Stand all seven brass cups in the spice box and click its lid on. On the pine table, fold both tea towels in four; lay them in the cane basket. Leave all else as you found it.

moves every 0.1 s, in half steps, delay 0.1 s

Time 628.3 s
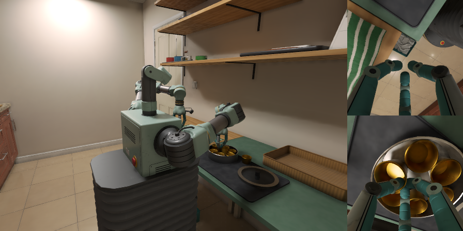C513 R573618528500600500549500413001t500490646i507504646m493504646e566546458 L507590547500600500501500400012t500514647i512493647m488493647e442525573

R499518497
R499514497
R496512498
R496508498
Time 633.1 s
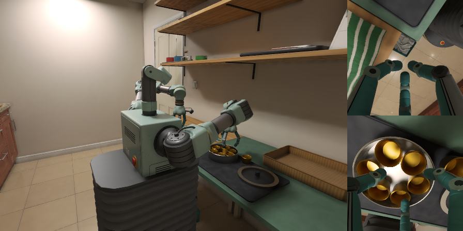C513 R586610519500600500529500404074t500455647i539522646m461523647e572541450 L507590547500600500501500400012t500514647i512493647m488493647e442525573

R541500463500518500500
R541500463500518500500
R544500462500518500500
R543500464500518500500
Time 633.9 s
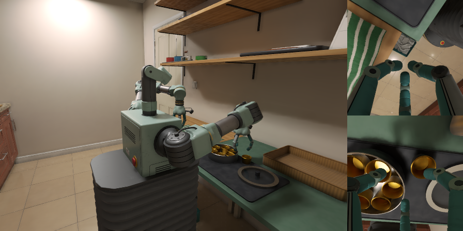C513 R601611507500600500508500400074t500455647i539522646m461523646e578542441 L507590547500600500501500400012t500514647i512493647m488493647e442525573

R540502467501518498500
R531508472500514500500
R522514479
R512520486500504500500
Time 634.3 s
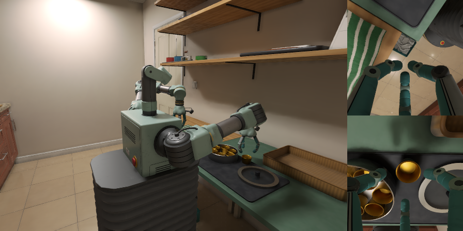C513 R608612502500600500499500400074t500455647i539522646m461523646e580543438 L507590547500600500501500400012t500514647i512493647m488493647e442525573

R506522492
R500520494
R500514496
hold
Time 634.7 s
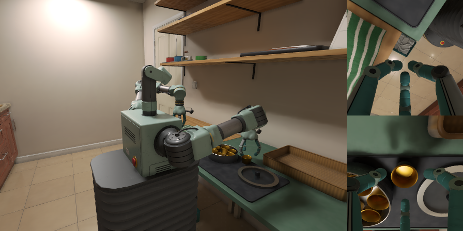C513 R609616501500600500499500400074t500455647i539522646m461523646e581545437 L507590547500600500501500400012t500514647i512493647m488493647e442525573

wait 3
R497498497
R497502497
R496508498
R496514498
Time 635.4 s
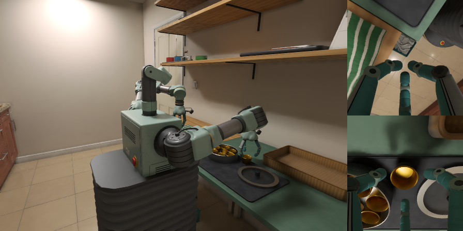C513 R609617501500600500499500400074t500455647i539522646m461523646e581546437 L507590547500600500501500400012t500514647i512493647m488493647e442525573

R496518498
R497520497502500501500
R497520497
R499518497
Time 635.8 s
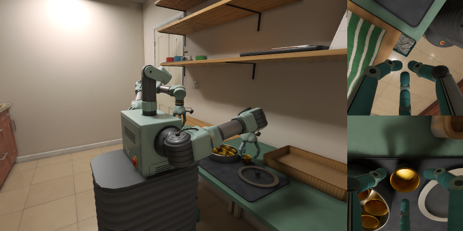C513 R608620502500600500499500400074t500455647i539522646m461523646e581548437 L507590547500600500501500400012t500514647i512493647m488493647e442525573

R496516498
R497512497
R497506497
hold
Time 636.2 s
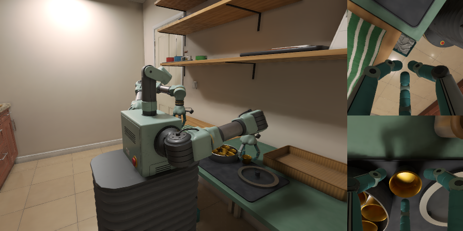C513 R608623502500600500499500400074t500455647i539522646m461523646e582550437 L507590547500600500501500400012t500514647i512493647m488493647e442525573

hold
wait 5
Rt500505500i496497500m504497500
hold
Rt500505500m504497500
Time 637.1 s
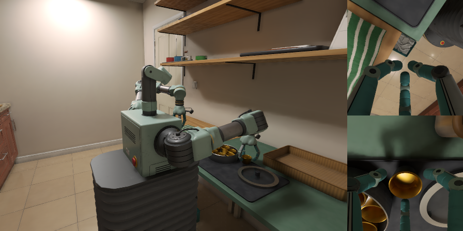C513 R608624502500600500499500400068t500459647i536521646m463521647e582550437 L507590547500600500501500400012t500514647i512493647m488493647e442525573

Rt500505500i496498500m504498500
Rt500505500i496498500m504498500
Rt500505500i496498500m504498500
Rt500505500i496498500m504498500
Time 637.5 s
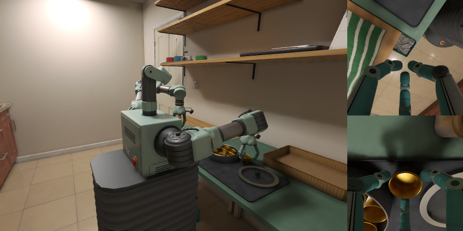C513 R608624502500600500499500400058t500464647i532518646m468519647e582550437 L507590547500600500501500400012t500514647i512493647m488493647e442525573

Rt500505500i496498500m504498500
Rt500501500i496498500m504498500
Rt500501500i500499500m501500500
Rt500505499i495497499m505497499
Rt500508498i493495498m507496498
Rt500507498i492495498
Rt500507498m507496498
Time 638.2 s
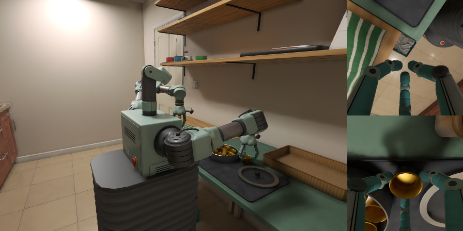C513 R608624502500600500499500400051t500468647i530518647m471517647e582550437 L507590547500600500501500400012t500514647i512493647m488493647e442525573

Ri492495498
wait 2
R500490496
R500482496
R500472496
R497464497
R497454497
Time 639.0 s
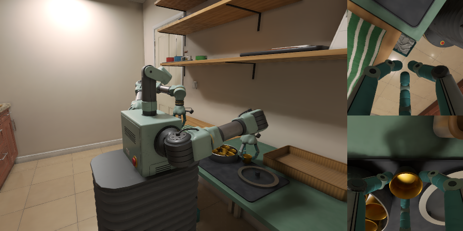C513 R608621502500600500499500400051t500468647i530518647m471517647e581548437 L507590547500600500501500400012t500514647i512493647m488493647e442525573

R497446497
R499442497
R497442497
R494446500
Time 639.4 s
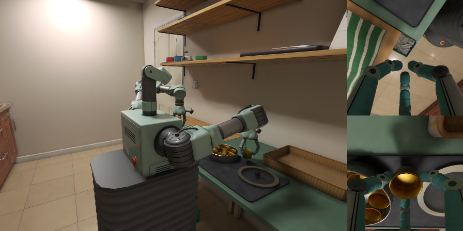C513 R608612502500600500499500400051t500468647i530518647m471517647e580542437 L507590547500600500501500400012t500514647i512493647m488493647e442525573

R486454503498502499500
R476468512
R464480518
R456490523
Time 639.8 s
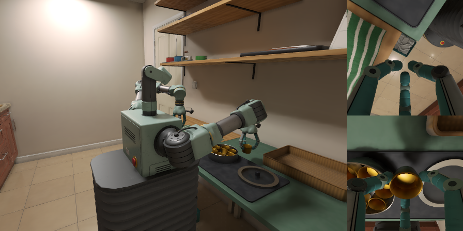C513 R606605503500600500498500400051t500468647i530518647m471517647e578539438 L507590547500600500501500400012t500514647i512493647m488493647e442525573

R451494525
R450498527
R450498527
R450498527
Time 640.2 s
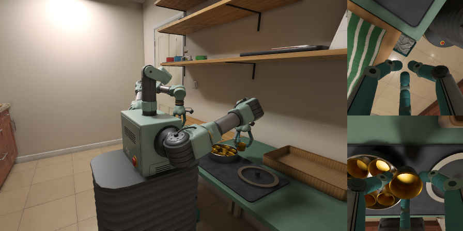C513 R598605508500600499498500400051t500468647i530518647m471517647e576537441 L507590547500600500501500400012t500514647i512493647m488493647e442525573

R450498527
R450496527
R450496527502500501500
R450496527
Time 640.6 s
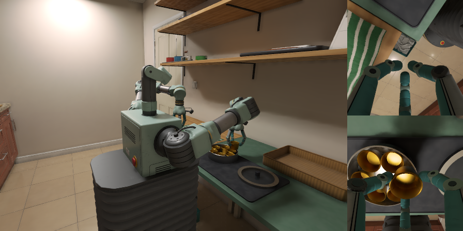C513 R589605513500600499498499400051t500468647i530518647m471517647e573537445 L507590547500600500501500400012t500514647i512493647m488493647e442525573

R453498526
R453500526
R453502524
R462508519
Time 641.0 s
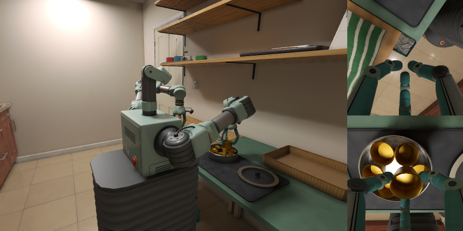C513 R581605519500600500498500400051t500468647i530518647m471517647e571537449 L507590547500600500501500400012t500514647i512493647m488493647e442525573

R474514511
R488520504
R494524500
R499522497
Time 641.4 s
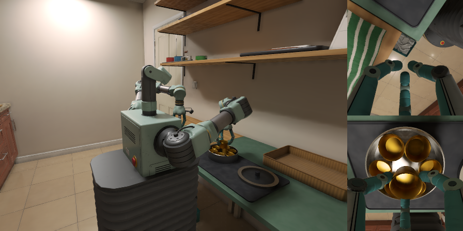C513 R577608521500600500498500400051t500468647i530518647m471517647e570539451 L507590547500600500501500400012t500514647i512493647m488493647e442525573

R499516497
hold
hold
hold
